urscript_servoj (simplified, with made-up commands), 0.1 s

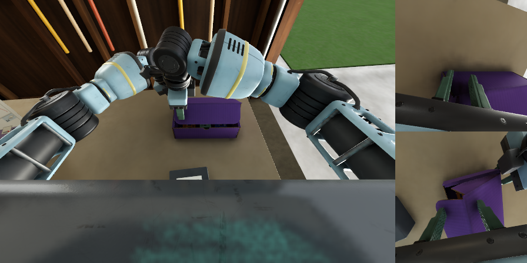R joints 92 3 -76 86 67 -100 -13, 475 53 1021, 17 2 -99, 99 0 17, 60. L joints 85 13 -70 48 86 -75 28, 621 73 915, 1 -40 -91, -1 -91 40, 30. Torso joints 488. Base. Head 0 56. Camera 123 0 1399, 56 0 -83, 0 -100 0
right: servoj([1.6134, 0.0551, -1.3181, 1.4943, 1.1687, -1.7393, -0.2184])
right: rq_move(115)
left: servoj([1.4817, 0.2194, -1.2181, 0.8313, 1.4954, -1.3118, 0.4970])
left: rq_move(185)
set_torso([0.488])
set_base([0.000, 0.000, 0.0000])
set_head([-0.0013, 0.9766])

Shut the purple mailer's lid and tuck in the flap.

right: servoj([1.6077, 0.0247, -1.3064, 1.3571, 1.2091, -1.7269, -0.3131])
right: rq_move(117)
left: servoj([1.4826, 0.2174, -1.2176, 0.8264, 1.4972, -1.3140, 0.4929])
set_head([-0.0002, 0.9766])
